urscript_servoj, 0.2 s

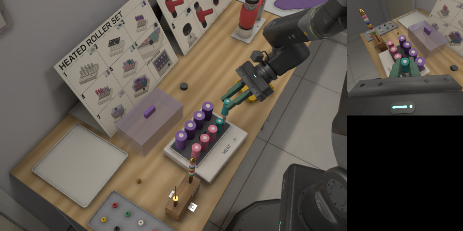R joints 57 38 100 60 70 45, 382 -226 172, 62 53 -57, 65 -76 0, 20. Torso joints 468. Base. Camera 382 358 943, 15 -53 -83, -96 -27 0
servoj([0.9975, 0.6601, 1.7425, 1.0475, 1.2139, 0.7930])
rq_move(208)
set_torso([0.468])
set_base([0.000, 0.000, 0.0000])

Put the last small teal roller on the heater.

servoj([1.0022, 0.6872, 1.7397, 1.0406, 1.2041, 0.7714])
rq_move(255)
set_base([0.000, 0.000, -0.0003])
